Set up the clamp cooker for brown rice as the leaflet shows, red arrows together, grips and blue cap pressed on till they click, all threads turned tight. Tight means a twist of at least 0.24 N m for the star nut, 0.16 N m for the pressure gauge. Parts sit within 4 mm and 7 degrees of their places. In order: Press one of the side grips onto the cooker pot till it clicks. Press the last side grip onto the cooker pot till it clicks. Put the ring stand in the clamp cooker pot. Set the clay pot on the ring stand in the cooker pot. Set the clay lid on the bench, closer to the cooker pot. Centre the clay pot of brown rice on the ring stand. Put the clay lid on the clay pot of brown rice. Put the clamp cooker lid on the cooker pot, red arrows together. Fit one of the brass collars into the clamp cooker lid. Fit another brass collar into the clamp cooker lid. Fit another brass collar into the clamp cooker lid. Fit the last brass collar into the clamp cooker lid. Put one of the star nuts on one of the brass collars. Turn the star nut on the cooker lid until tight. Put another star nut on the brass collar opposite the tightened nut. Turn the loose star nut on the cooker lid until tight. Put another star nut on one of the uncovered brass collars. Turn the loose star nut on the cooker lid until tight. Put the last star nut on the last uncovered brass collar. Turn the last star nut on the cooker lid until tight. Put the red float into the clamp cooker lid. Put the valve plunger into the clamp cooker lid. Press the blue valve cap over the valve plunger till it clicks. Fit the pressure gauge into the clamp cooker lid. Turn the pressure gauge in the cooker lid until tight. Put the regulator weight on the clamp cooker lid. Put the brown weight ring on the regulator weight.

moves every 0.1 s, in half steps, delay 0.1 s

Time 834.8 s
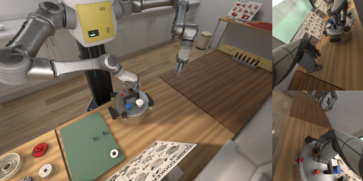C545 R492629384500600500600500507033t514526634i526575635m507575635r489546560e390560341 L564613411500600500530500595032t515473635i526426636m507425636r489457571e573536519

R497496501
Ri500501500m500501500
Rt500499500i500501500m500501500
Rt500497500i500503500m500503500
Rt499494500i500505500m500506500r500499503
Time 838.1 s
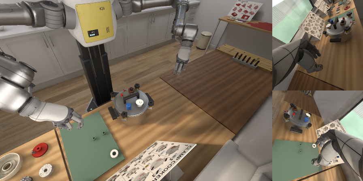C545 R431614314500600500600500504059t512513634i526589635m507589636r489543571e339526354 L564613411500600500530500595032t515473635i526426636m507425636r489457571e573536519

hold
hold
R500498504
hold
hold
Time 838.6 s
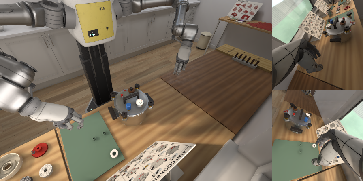C545 R431614314500600500600500504059t512513634i526589635m507589636r489543571e339526354 L564613411500600500530500595032t515473635i526426636m507425636r489457571e573536519

hold
hold
hold
hold
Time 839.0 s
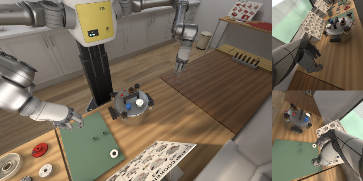C545 R431614314500600500600500504059t512513634i526589635m507589636r489543571e339526354 L564613411500600500530500595032t515473635i526426636m507425636r489457571e573536519

hold
hold
hold
hold
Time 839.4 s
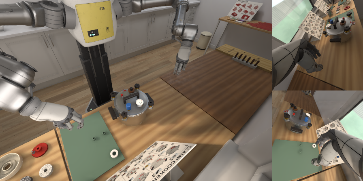C545 R431614314500600500600500504059t512513634i526589635m507589636r489543571e339526354 L564613411500600500530500595032t515473635i526426636m507425636r489457571e573536519

done
